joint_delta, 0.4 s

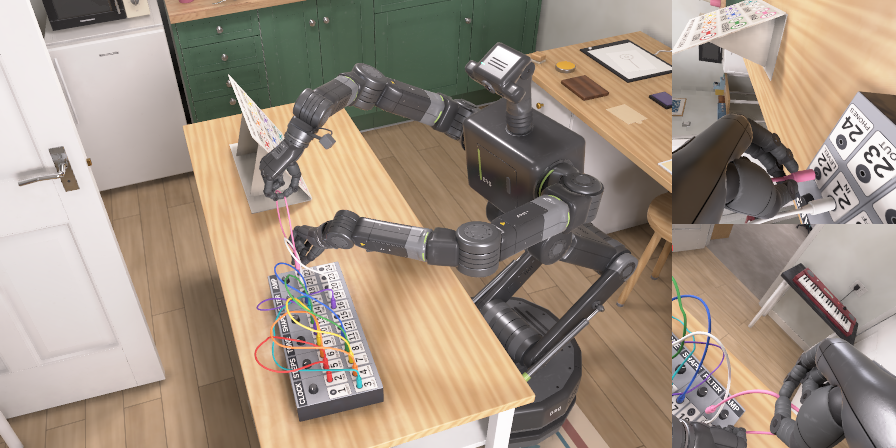R joints 131 15 -101 54 92 -77 41, 675 -100 313, 0 0 -100, 100 -2 0, 0, tips 18 40 107, 19 52 108, 6 45 62, -10 43 56, -22 42 51. L joints 104 9 -96 62 113 -39 -74, 657 -108 96, 58 -17 -80, 27 96 0, 0, tips 14 -38 124, 24 -56 125, 6 -49 125, -9 -40 63, -21 -39 57. Torso joints 179. Base. Camera 1111 1047 1213, -34 -70 -63, -87 49 -6

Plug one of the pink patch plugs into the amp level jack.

R498498500495500501497501t502521484i505480484m500500500r500500500l501499500 L491501484499511515487499t503482493i498510496m500508495r499500496l501500498 B500500500
